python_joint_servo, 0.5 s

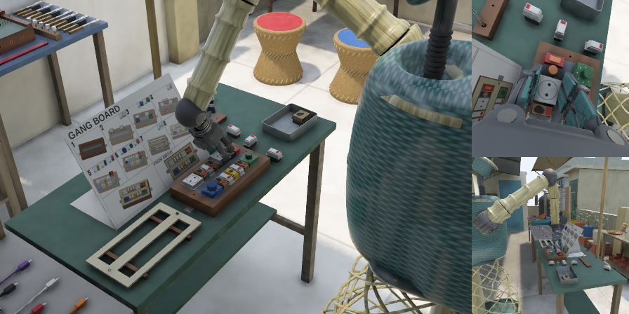R joints 127 1 30 110 -61 -63 -11, 633 -104 884, -7 -53 -84, -99 13 0, 41. Torso joints 641. Base. Camera -110 1146 1905, 39 -71 -59, -88 -47 -2
arm.servo_j([2.214, 0.020, 0.518, 1.914, -1.072, -1.105, -0.185])
arm.gripper.move(0.041)
torso.move(0.641)
base.move(0.000, 0.000, 0.000)

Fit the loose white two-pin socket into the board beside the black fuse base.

arm.servo_j([2.175, 0.000, 0.499, 1.894, -1.085, -1.076, -0.173])
arm.gripper.move(0.031)
base.move(0.000, 0.000, -0.001)
